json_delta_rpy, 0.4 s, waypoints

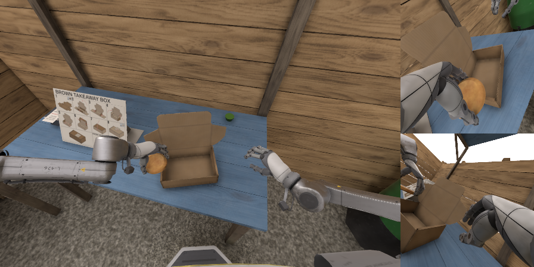R 471 -227 175, 56 43 -71, 63 34 70, 29, tips 15 28 134, 25 73 136, 6 74 136, -11 74 131. L 498 170 139, -4 -6 -100, -71 71 -1, 95, tips 10 3 134, 25 -107 136, 7 -110 135, -11 -106 131. Base. Camera 132 -4 765, 64 -3 -76, -5 -100 0

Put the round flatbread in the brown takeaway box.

{"right": {"position": {"x": -0.1, "y": 0.0, "z": 0.1}, "rotation": {"roll": 0.1, "pitch": 0.0, "yaw": 0.0}, "thumb": {"thumb_x": -0.3, "thumb_y": -0.3, "thumb_z": 0.2}, "index": {"index_x": 0.0, "index_y": -0.7, "index_z": 0.0}, "middle": {"middle_x": 0.0, "middle_y": -0.7, "middle_z": 0.0}, "ring": {"ring_x": 0.0, "ring_y": -0.8, "ring_z": 0.0}}, "left": {"position": {"x": 19.9, "y": -91.5, "z": -4.0}, "rotation": {"roll": 0.2, "pitch": 0.2, "yaw": -15.9}, "grip": 0.77, "thumb": {"thumb_x": -2.0, "thumb_y": -6.1, "thumb_z": 0.1}, "index": {"index_x": -0.6, "index_y": 2.4, "index_z": 0.7}, "middle": {"middle_x": 0.0, "middle_y": 1.7, "middle_z": 0.4}, "ring": {"ring_x": 0.0, "ring_y": 2.1, "ring_z": 0.1}}, "base": {"forward": 0.0, "left": -0.1, "turn_left": 0.0}}
